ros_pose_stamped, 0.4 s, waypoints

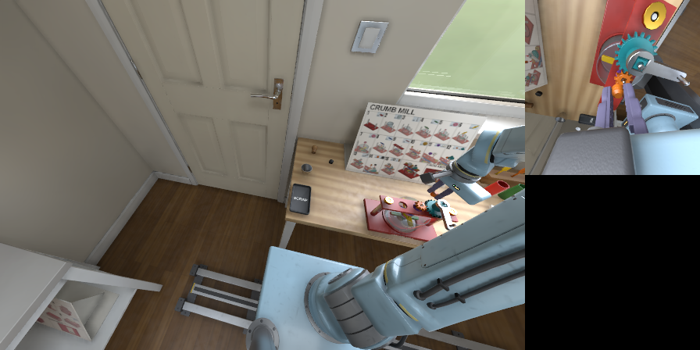R 416 -259 188, 1 -1 -100, -84 -54 0, 14. Base. Camera 12 202 660, 58 14 -80, 23 -97 0
pose: {position: {x: 0.4161, y: -0.2592, z: 0.1876}, orientation: {x: 0.877, y: -0.481, z: 0.005, w: 0.003}}
gripper: {position: 0.0144}
base: {forward: 0.0000, left: 0.0000, turn_left: 0.000}

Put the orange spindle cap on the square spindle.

pose: {position: {x: 0.4042, y: -0.2569, z: 0.1780}, orientation: {x: 0.876, y: -0.483, z: 0.004, w: 0.002}}
gripper: {position: 0.0000}
base: {forward: -0.0001, left: -0.0001, turn_left: 0.000}
